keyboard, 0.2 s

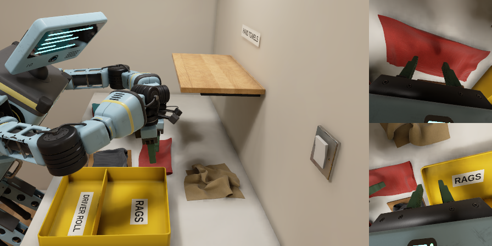R -76 544 967, 13 99 2, 10 1 -99, 39. L -80 613 1183, -1 100 1, 11 1 -99, 61. Base. Camera 661, 2 40 92, 100 -5 0

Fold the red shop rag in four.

-
